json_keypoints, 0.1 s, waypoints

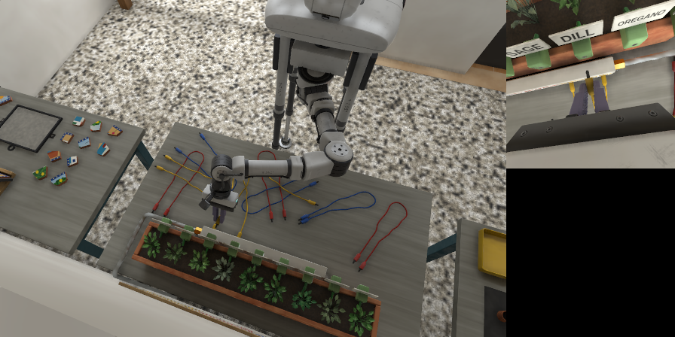R 820 -171 135, 43 1 -90, 0 -100 -1, 12. Base. Camera 1095 82 1169, -43 -18 -89, -33 94 -3
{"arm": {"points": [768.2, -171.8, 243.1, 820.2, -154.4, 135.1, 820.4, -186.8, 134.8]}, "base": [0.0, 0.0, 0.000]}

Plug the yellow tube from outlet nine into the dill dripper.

{"arm": {"points": [779.4, -173.4, 242.9, 831.4, -162.0, 134.9, 831.5, -182.4, 134.7]}, "base": [0.3, -0.4, 0.000]}
